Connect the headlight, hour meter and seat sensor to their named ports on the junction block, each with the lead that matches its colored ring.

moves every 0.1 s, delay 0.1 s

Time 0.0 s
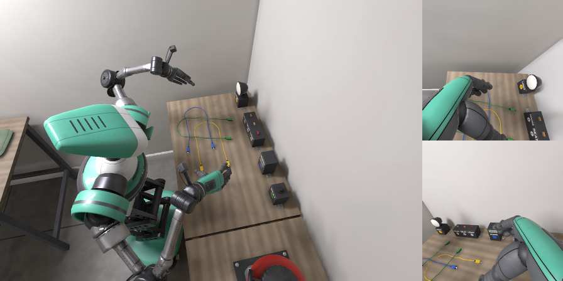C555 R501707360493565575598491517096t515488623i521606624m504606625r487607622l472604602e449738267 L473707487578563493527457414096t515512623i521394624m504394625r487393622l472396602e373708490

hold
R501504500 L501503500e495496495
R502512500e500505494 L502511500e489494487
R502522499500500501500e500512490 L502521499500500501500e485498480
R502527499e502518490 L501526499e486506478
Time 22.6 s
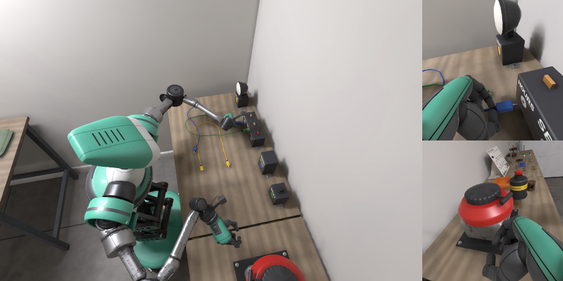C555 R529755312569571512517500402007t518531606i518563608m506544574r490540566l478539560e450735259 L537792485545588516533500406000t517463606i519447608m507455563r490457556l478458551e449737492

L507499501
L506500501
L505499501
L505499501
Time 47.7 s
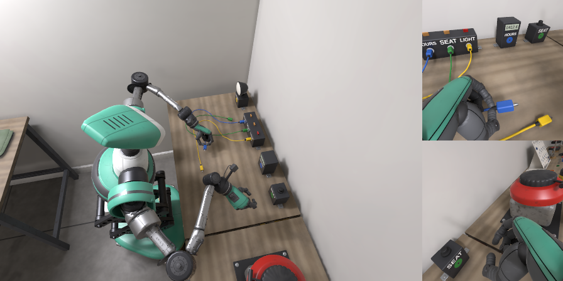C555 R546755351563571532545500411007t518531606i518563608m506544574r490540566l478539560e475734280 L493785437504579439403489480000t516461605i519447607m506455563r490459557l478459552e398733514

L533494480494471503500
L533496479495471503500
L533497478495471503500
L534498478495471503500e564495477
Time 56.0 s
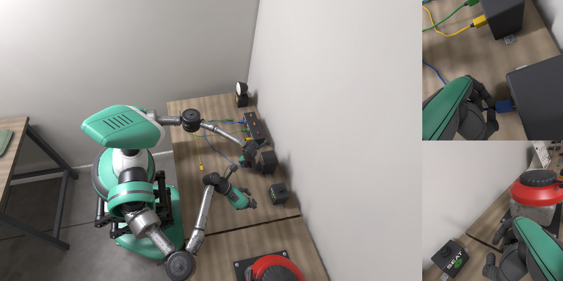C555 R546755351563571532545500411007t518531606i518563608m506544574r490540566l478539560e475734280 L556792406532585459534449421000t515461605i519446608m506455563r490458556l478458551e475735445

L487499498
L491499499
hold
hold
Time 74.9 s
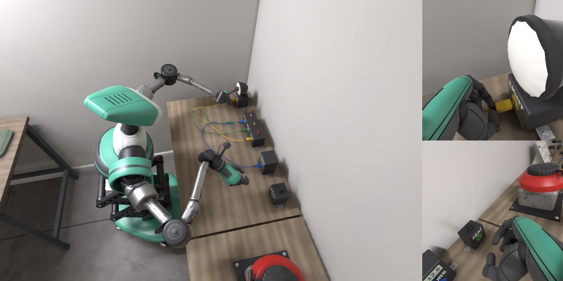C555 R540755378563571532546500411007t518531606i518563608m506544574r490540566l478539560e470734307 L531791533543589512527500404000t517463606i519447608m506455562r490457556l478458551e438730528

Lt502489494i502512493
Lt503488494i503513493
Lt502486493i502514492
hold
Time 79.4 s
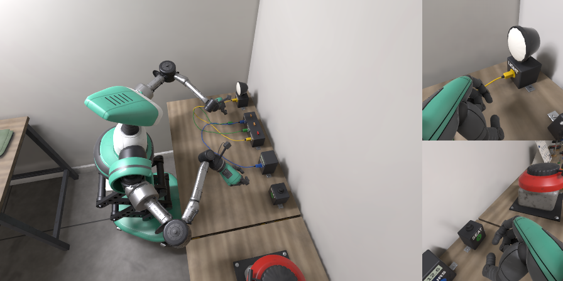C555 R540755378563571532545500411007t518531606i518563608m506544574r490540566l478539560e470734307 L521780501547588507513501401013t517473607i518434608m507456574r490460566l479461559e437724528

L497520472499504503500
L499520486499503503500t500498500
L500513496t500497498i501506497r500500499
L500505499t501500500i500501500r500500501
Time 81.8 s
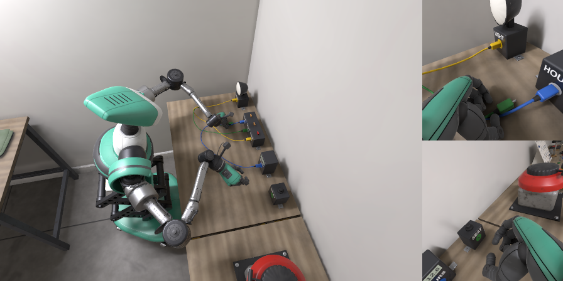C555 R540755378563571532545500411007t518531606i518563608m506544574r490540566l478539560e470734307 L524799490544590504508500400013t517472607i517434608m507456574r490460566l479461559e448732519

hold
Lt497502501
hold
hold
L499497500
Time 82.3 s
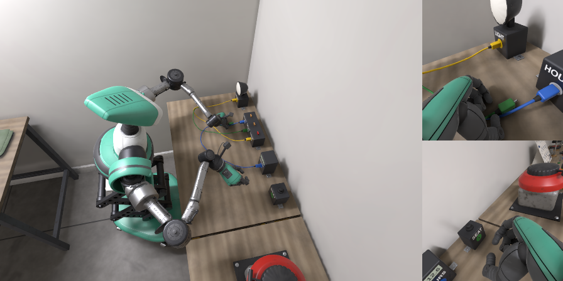C555 R540755378563571532545500411007t518531606i518563608m506544574r490540566l478539560e470734307 L524799490544590504508500400013t518473607i517434608m507456574r490460566l479461559e448732520

L500491501t496501501
L501488501
L503487501500500500500
Lt502499499
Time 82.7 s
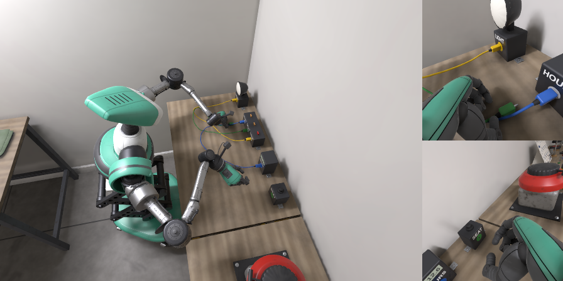C555 R540755378563571532545500411007t518531606i518563608m506544574r490540566l478539560e470734307 L525796491543590504508500400014t514474608i517434608m507456574r490460566l479461559e447731520

Lt503498499
L500500500
hold
hold
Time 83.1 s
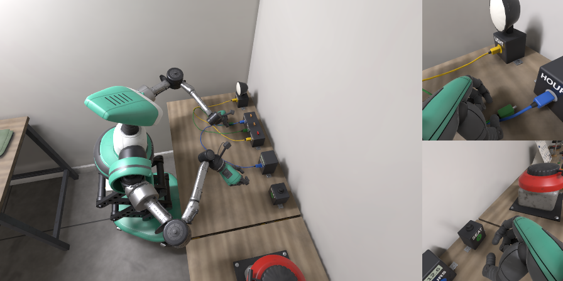C555 R540755378563571532545500411007t518531606i518563608m506544574r490540566l478539560e470734307 L525794491543590504508500400012t517472607i517434608m507456574r490460566l479461559e447730520

L504498502
L510498503
L514499502
L515502500
L511505498
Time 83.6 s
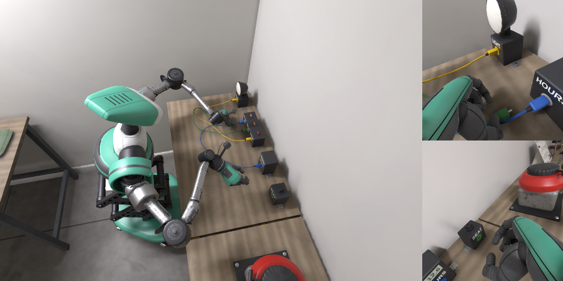C555 R540755378563571532545500411007t518531606i518563608m506544574r490540566l478539560e470734307 L528794492543590504508500400012t517472607i517434608m507456574r490460566l479461559e449730519

L506508497
L502508497
L500508499t501501500
L500508500
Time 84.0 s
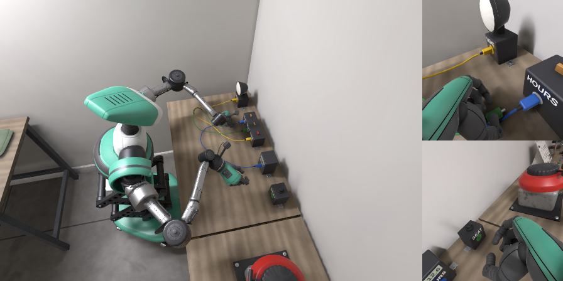C555 R540755378563571532545500411007t518531606i518563608m506544574r490540566l478539560e470734307 L532796491544590504508500400011t517470605i517434608m507456574r490460566l479461559e451731516

Lt500501502i501503500
Lt499498503i501505500
Li501505500
Li500505500
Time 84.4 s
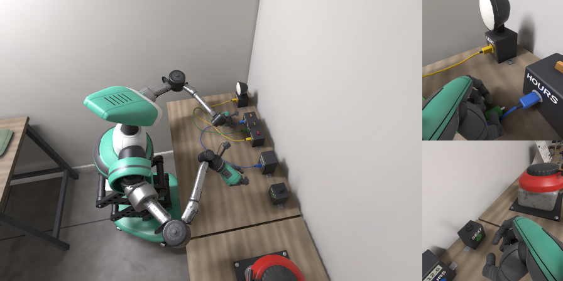C555 R539755377563571532545500411007t518531606i518563608m506544574r490540566l478539560e470734307 L532796490544590503508500400008t519469604i518436608m507456574r490460566l479461559e451732516

Lt499499503i500505500
Lt499499502i500505500
Lt499498502i501505500
Lt499498502i501505500
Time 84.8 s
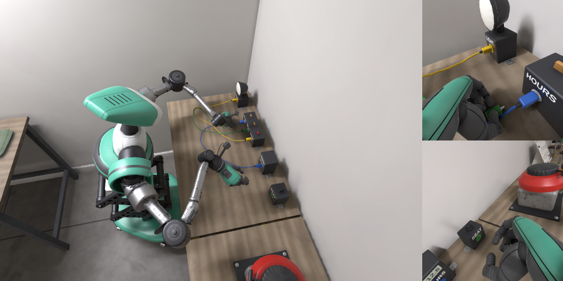C555 R539755377563571532545500411007t518531606i518563608m506544574r490540566l478539560e469734307 L532796490544590503508500400002t519466604i518442608m507456574r490460566l479461559e451732516

Lt499498502i500501499
L500506502t499498502i500500499
hold
Lt498499503
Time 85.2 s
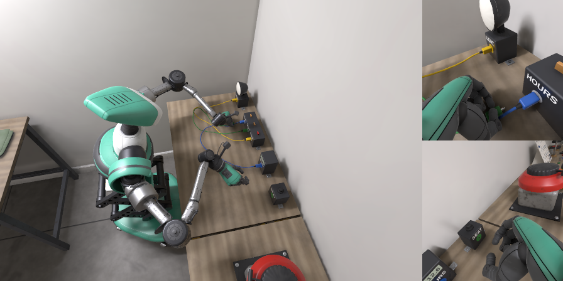C555 R540755378563571532545500411007t518531606i518563608m506544574r490540566l478539560e470734307 L532796490544590503508500400000t519462604i519445608m507456574r490460566l479461559e451732516

Lt498499503
hold
Lt498499502
hold
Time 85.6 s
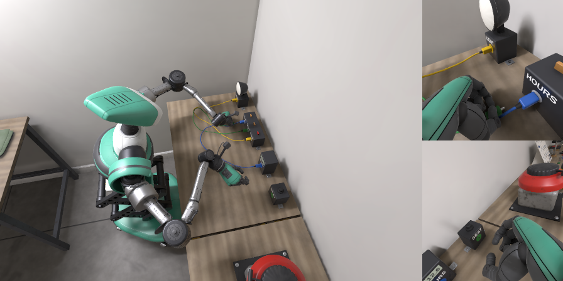C555 R540755377563571532545500411007t518531606i518563608m506544574r490540566l478539560e470734307 L532796490544590503508500400000t520458604i519444608m507456574r490460566l479461559e451732516

Lt498500503
Lt498500503
hold
Lt498500503
hold
Lt498500503
L500505502t498500503
L499504506t498500502
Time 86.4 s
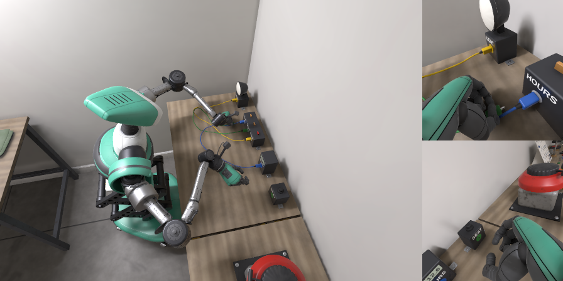C555 R540755378563571532545500411007t518531606i518563608m506544574r490540566l478539560e470734307 L532796490544590504508500400000t520454604i519443608m507456574r490460566l479461559e451732516

L497504512t498499502i500501499e496497505
L496504518
L496504521t498502501i500502499
L497503517t499500499i501506497m500501499r500499498l500499499
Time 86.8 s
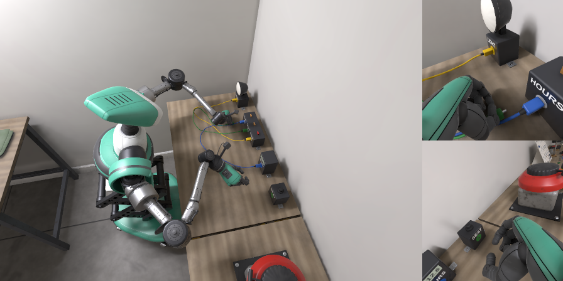C555 R540755377563571532545500411007t518531606i518563608m506544574r490540566l478539560e470734307 L531796494544590504508500400000t519454605i518442608m507456574r490460566l479461559e449730518

L497504513t499498498i501507497m500500498r500500498l501500498
L497505507t499502499i500502498m500500498l500500499
L499504503t499510502i500495500m499500500r500500501
Lt499516503i499490500m500500502l500500502
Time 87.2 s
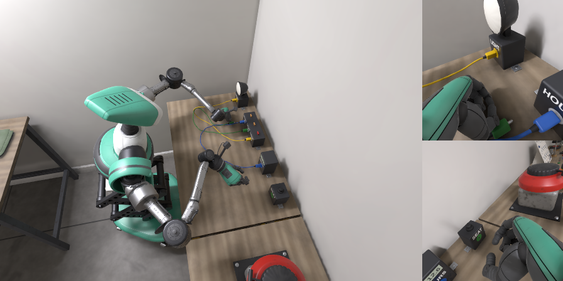C555 R540755378563571532545500411007t518531606i518563608m506544574r490540566l478539560e470734307 L530797499544590504508500400000t519455605i519444608m507456572r490460564l479461558e446730521

Lt498517502m500500502
Lt498515501
Lt497512501
Lt497509501
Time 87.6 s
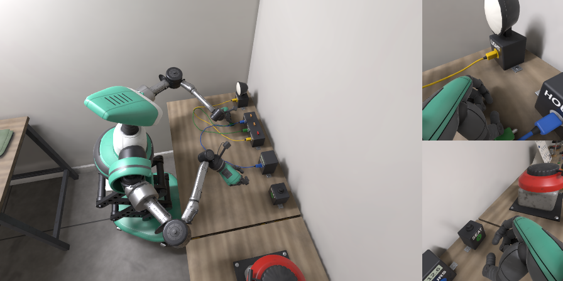C555 R540755378563571532545500411007t518531606i518563608m506544574r490540566l478539560e470734307 L530796499544590503508499400009t519470606i518435608m506456574r490460566l479461560e446730521

L499503498
L497498499t497503500
L495491499t499501500i500503500
L490488499t500496500
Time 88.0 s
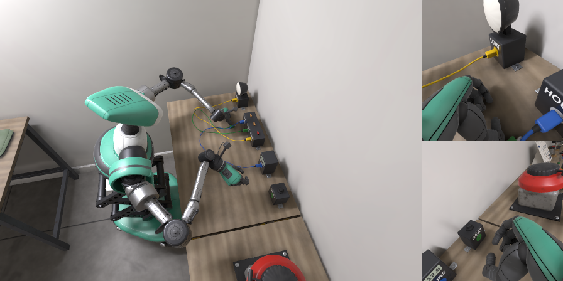C555 R540755378563571532545500411007t518531606i518563608m506544574r490540566l478539560e470734307 L530797499543590503508500400018t516478606i518434608m506456574r490460566l479461560e446730521

L485489499t501496500
L483492499t501495500
L485495499t501495500
L491498499
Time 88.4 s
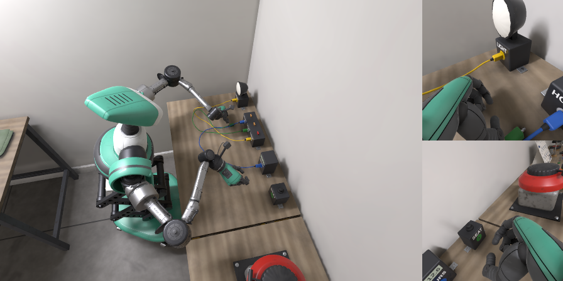C555 R540755378563571532545500411007t518531606i518563608m506544574r490540566l478539560e470734307 L525793498544590504508500400013t517474606i518437608m506456574r490460566l479461560e443729524

L496499500t500500499i500501500
Lt500499499i500503499m500500499r500500499l500500499
Lt500501500i500501500m500500501r500501500l501500500
Lt500498500i500502499m499500500r500500499l500500499
L502500498500498500500
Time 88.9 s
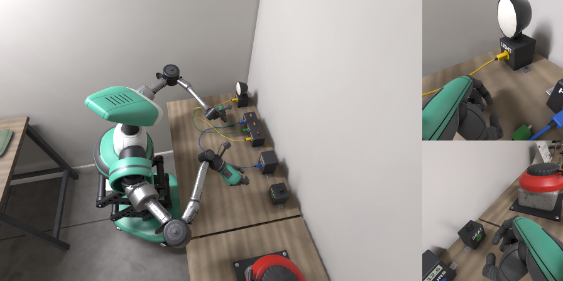C555 R540755378563571532545500411007t518531606i518563608m506544574r490540566l478539560e470734307 L522792498543590504508500400009t517471606i518439607m507456573r490460565l479461559e442728525

L504501494500493500500t500499500i500499500r500499500
L507501489500488500500t500502500i499496500r500500501l500500501
L509502485500484500500i499495501m500500501
L510502484500483500500
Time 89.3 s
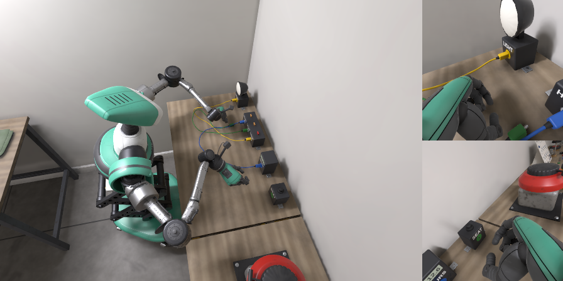C555 R540755378563571532545500411007t518531606i518563608m506544574r490540566l478539560e470734307 L524793497543590507517500401008t517470606i518438607m506456574r490459565l478461559e446729521

L509502485500484500500
L508502486500489500500
L507504487500494500500
L506505489
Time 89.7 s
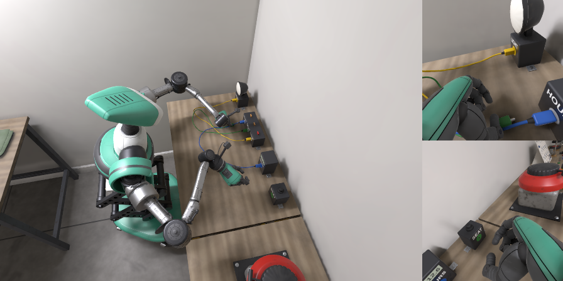C555 R540755378563571532545500411007t518531606i518563608m506544574r490540566l478539560e470734307 L527793491540590516537500407012t517472606i517434608m506456575r490460566l478461560e455732511

L504506492
L502506495
L501506497
L500506498t500501501
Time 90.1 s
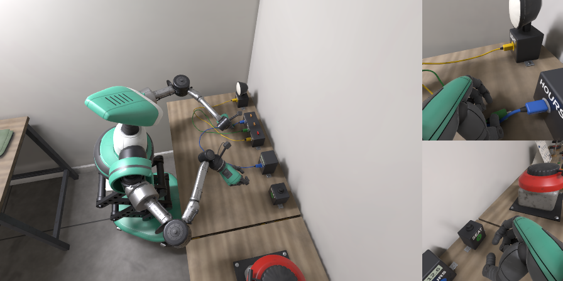C555 R540755378563571532545500411007t518531606i518563608m506544574r490540566l478539560e470734307 L529795487540590517539500408011t517471605i517434608m506456575r490460566l478461560e457733508

L500507500
L500507501t499503503
L500507501
Lt497504504
Lt497505504
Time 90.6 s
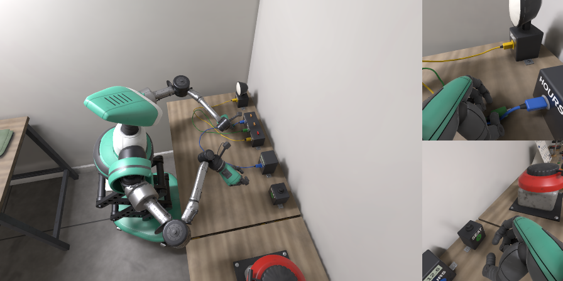C555 R539755377563571532545500411007t518531606i518563608m506544574r490540566l478539560e470734307 L529796487541590517538500408010t519470604i517434608m506456575r490460566l478461560e457733507

Lt496506505
hold
L501505500t495506505
L502504498t495507505
L503504497
L502505496t495508505
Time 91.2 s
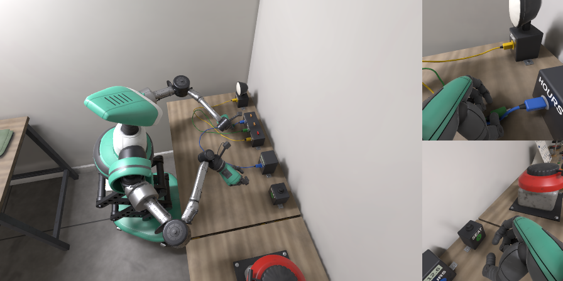C555 R540755378563571532545500411007t518531606i518563608m506544574r490540566l478539560e470734307 L530796486541590517539500408010t518470606i517434608m506456575r490460566l478461560e458733507

L501507496t496508505
L501510497
Lt496508504
hold
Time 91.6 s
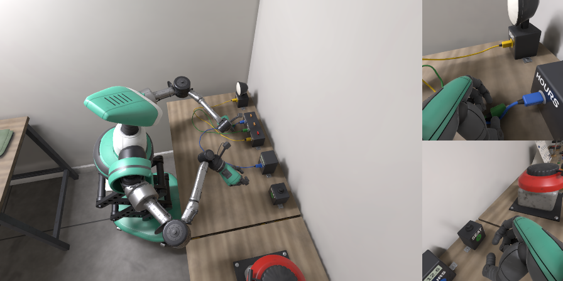C555 R540755377563571532545500411007t518531606i518563608m506544574r490540566l478539560e470734307 L530797485540590517538500408016t516476609i517434608m506456575r490460566l478461560e459734506

Lt498502501
Lt499501500
Lt499500500
Lt499499499
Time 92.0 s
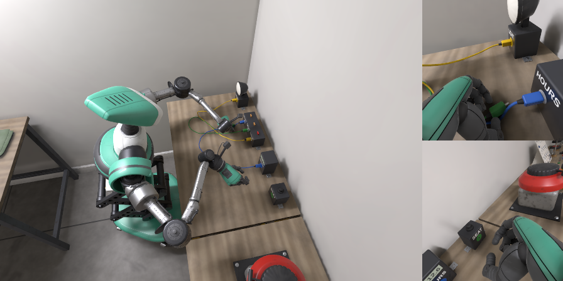C555 R540755378563571532545500411007t518531606i518563608m506544574r490540566l478539560e470734307 L530797485541590517538500408016t516476609i517434608m506456575r490460566l478461560e459734506

Lt499498499
L499501500t499498499
Lt500498499
Lt500498498
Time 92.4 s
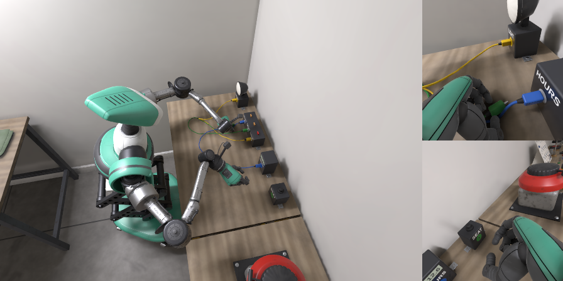C555 R540755378563571532545500411007t518531606i518563608m506544574r490540566l478539560e470734307 L530798485540590517538500408014t516474608i517434608m506456575r490460566l478461560e459734505

hold
hold
hold
hold
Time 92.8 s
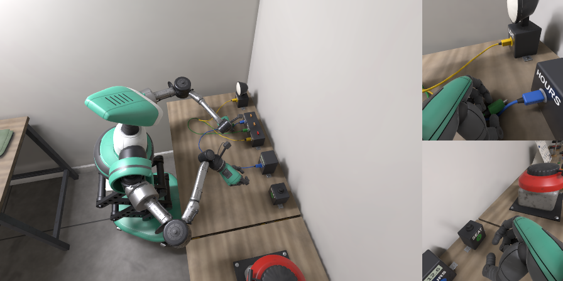C555 R540755378563571532545500411007t518531606i518563608m506544574r490540566l478539560e470734307 L530798485540590517538500408012t517472606i517434608m506456575r490460566l478461560e459734505

hold
hold
Lt500501500
hold
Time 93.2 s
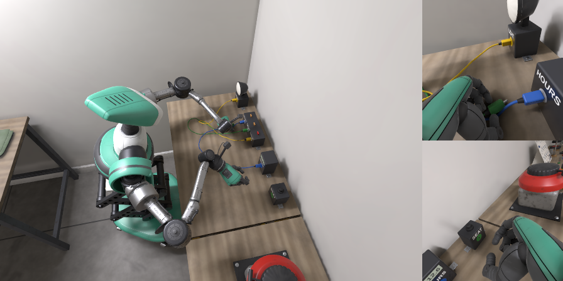C555 R540755378563571532545500411007t518531606i518563608m506544574r490540566l478539560e470734307 L530798485540590517538500408012t517472606i517434608m506456575r490460566l478461560e459734505

Lt501501500
hold
hold
hold
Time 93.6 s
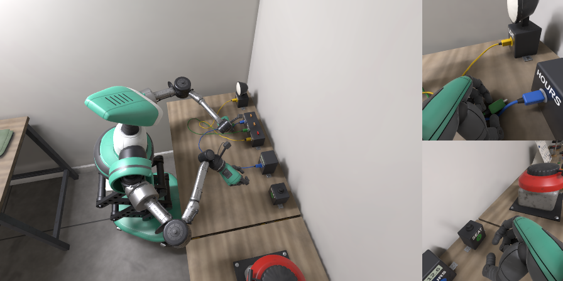C555 R540755378563571532545500411007t518531606i518563608m506544574r490540566l478539560e470734307 L530798485540590517538500408013t517473605i517434608m506456575r490460566l478461560e459734505

hold
L502500501500498500500
L504500502500496500500
L504500503500495500500
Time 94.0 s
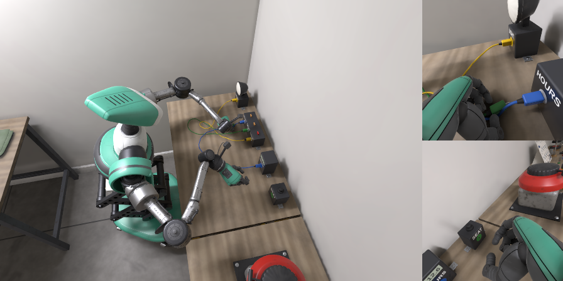C555 R540755378563571532545500411007t518531606i518563608m506544574r490540566l478539560e470734307 L530798485540590518540500408013t517473605i517434608m506456575r490460566l478461560e459734505

L504500502500496500500
L502499501500497500500
hold
hold
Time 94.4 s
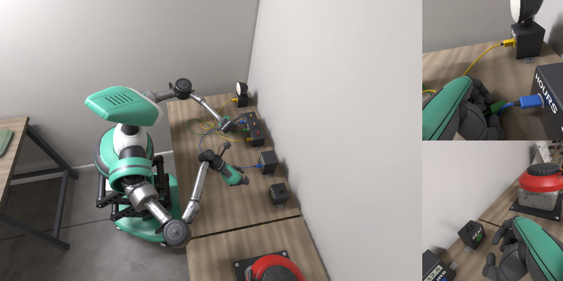C555 R540755378563571532545500411007t518531606i518563608m506544574r490540566l478539560e470734307 L531798486539590520545500410013t517473605i517434608m506456575r490460566l478461560e460735503

Lt501499501i501503500
L501500500t501496501i501505500
Li501505500
Lt500496501i500505500
Lt500497500i500505499
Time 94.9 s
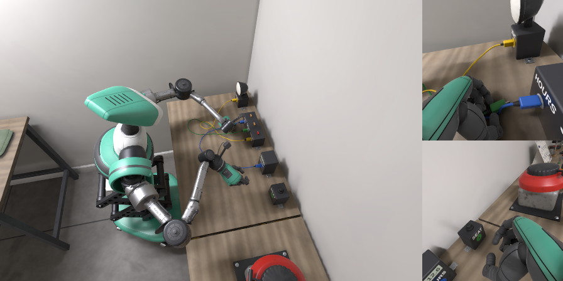C555 R540755378563571532545500411007t518531606i518563608m506544574r490540566l478539560e470734307 L532798486539590520545500410007t517470606i518438608m506456575r490460566l478461560e460735503

Li500503500
Lt501500499i501503499
Lt501493497i501509496m500500497r500500498l501500498
Lt502488494i503514492r500500497
